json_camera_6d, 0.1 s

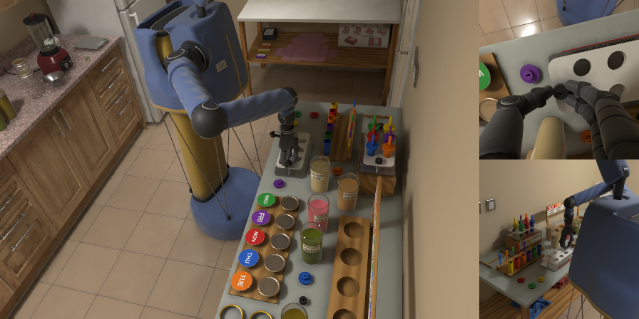R 228 8 1883, 11 73 68, 52 -62 58, 20, tips 0 -22 178, 15 20 179, -15 21 179. Base. Camera 1397, -11 -73 -68
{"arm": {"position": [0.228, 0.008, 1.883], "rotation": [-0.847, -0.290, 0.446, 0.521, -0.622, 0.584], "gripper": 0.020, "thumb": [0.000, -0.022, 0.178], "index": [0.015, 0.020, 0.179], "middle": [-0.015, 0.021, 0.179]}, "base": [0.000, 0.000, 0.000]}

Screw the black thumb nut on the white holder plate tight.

{"arm": {"position": [0.228, 0.009, 1.885], "rotation": [-0.569, -0.516, 0.641, 0.815, -0.456, 0.356], "gripper": 0.005, "thumb": [0.000, -0.014, 0.173], "index": [0.015, 0.014, 0.175], "middle": [-0.015, 0.015, 0.175]}, "base": [0.000, 0.000, 0.000]}
